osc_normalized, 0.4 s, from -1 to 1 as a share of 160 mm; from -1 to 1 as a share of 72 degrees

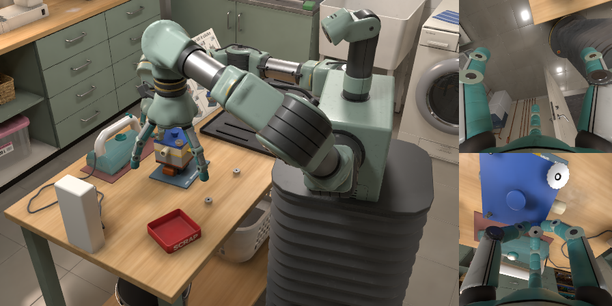R 633 -160 162, 0 0 -100, 36 93 0, 20, tips 0 -17 146, 16 9 147, -16 8 146. L 347 357 476, 0 0 -100, 0 -100 0, 142, tips 0 82 147, 71 -41 147, -71 -41 147. Base. Camera 12 1121 1060, 23 -79 -57, -96 -28 0

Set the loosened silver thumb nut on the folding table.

[0.001, -0.002, 0.001, -0.001, 0.003, 0.690, 0.94, 0.000, 0.007, -0.004, -0.017, -0.013, -0.009, 0.019, -0.007, -0.012, 0.000, 0.000, 0.000, 0.000, 0.000, 0.000, -1.00, 0.000, 0.000, 0.000, 0.000, 0.000, 0.000, 0.000, 0.000, 0.000, 0.000, 0.000, 0.000]
